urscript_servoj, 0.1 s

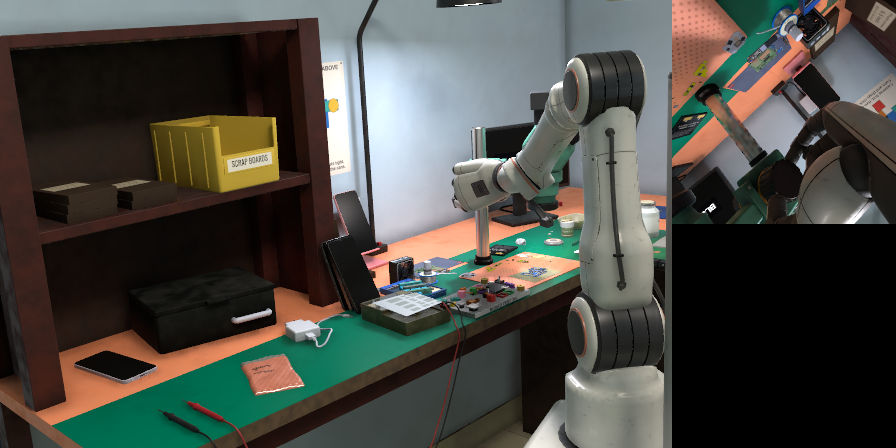R joints 55 0 121 -26 -25 -74, 466 -563 205, 21 -98 0, 91 19 -37, 28, tips 23 32 157, 24 98 156, 9 64 89, -14 61 79, -31 59 72. Torso joints 269. Camera -202 1183 560, 52 -83 -22, -86 -51 -8
servoj([0.9528, 0.0084, 2.1189, -0.4474, -0.4404, -1.2839])
rq_move(203)
set_thumb([0.023, 0.032, 0.157])
set_index([0.024, 0.098, 0.156])
set_middle([0.009, 0.064, 0.089])
set_ring([-0.014, 0.061, 0.079])
set_little([-0.031, 0.059, 0.072])
set_torso([0.269])

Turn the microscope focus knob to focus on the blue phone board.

servoj([0.8923, 0.0050, 2.1194, -0.1178, -0.3911, -1.5892])
rq_move(231)
set_thumb([0.024, 0.048, 0.150])
set_index([0.026, 0.084, 0.151])
set_middle([0.009, 0.063, 0.090])
set_ring([-0.015, 0.061, 0.079])
set_little([-0.030, 0.059, 0.073])
